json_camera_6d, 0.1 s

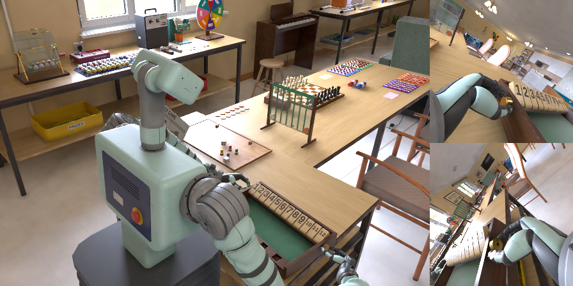R 384 363 1242, -60 -40 69, 75 2 66, 17, tips 13 19 104, 14 58 106, 5 38 59. L 130 190 1533, 59 58 -56, -80 30 -52, 15, tips 13 -24 104, 20 -52 105, 5 -52 105. Base. Camera 973, 1 -87 -50
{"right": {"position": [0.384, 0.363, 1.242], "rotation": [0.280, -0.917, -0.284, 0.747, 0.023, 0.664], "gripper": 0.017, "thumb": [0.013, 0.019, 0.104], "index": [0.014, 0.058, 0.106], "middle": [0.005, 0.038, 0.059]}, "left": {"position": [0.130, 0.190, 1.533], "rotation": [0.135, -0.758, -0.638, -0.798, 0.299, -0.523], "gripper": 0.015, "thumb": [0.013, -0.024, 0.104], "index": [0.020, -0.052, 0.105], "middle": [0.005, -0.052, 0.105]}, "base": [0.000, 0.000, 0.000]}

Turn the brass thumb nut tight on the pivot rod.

{"right": {"position": [0.385, 0.363, 1.242], "rotation": [0.280, -0.917, -0.283, 0.747, 0.023, 0.665], "gripper": 0.012, "thumb": [0.000, 0.023, 0.104], "index": [0.026, 0.053, 0.106], "middle": [0.005, 0.038, 0.058]}, "left": {"position": [0.130, 0.190, 1.534], "rotation": [0.134, -0.758, -0.638, -0.798, 0.299, -0.523], "gripper": 0.000, "thumb": [0.013, -0.037, 0.100], "index": [0.019, -0.045, 0.103], "middle": [0.005, -0.045, 0.103]}, "base": [0.000, 0.000, 0.000]}
